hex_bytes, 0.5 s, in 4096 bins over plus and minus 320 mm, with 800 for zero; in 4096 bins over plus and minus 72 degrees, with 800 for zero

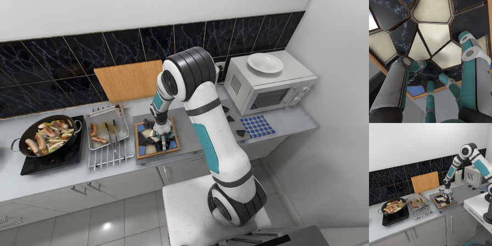R -121 802 485, 0 100 0, 92 0 39, 42, tips 0 -29 147, 90 -29 145, 17 23 146, -17 24 147, -100 -32 140. Base. Camera 898, 0 81 59, 100 0 0

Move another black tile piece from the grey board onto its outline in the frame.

8007FD7E47FF7FD8008788007618178797DA7B285A87B8117A487C8117C27EC7C7800800800
